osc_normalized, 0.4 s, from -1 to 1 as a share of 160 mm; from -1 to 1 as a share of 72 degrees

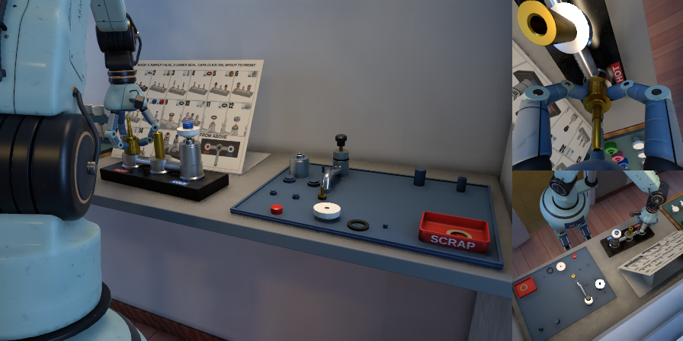R 360 281 78, 0 0 -100, -59 81 0, 30, tips 0 -24 132, 20 11 132, -20 11 132. Base. Camera -257 -404 308, 83 46 -32, 48 -88 -2

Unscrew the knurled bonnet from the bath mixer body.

[-0.002, 0.000, 0.001, 0.003, -0.005, 0.597, 0.79, 0.000, 0.000, 0.000, 0.000, 0.000, 0.000, 0.000, 0.000, 0.000, 0.000, 0.000, 0.000]
